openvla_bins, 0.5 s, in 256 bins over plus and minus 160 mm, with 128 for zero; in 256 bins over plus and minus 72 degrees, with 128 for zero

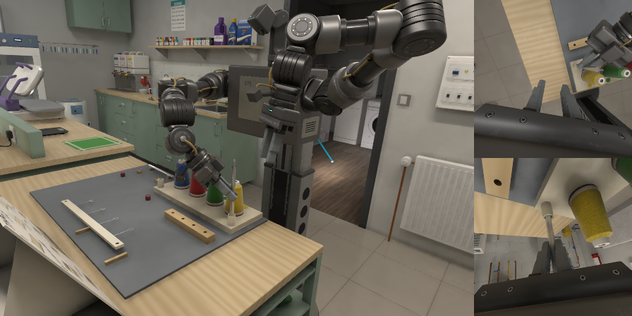R -13 105 845, 67 71 19, 5 -30 95, 11. L 75 -6 728, -24 94 23, -31 -30 90, 30. Base. Camera 476, 4 -95 -30

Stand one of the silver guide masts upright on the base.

128 129 128 128 128 128 78 128 128 128 128 128 128 69 128 128 128
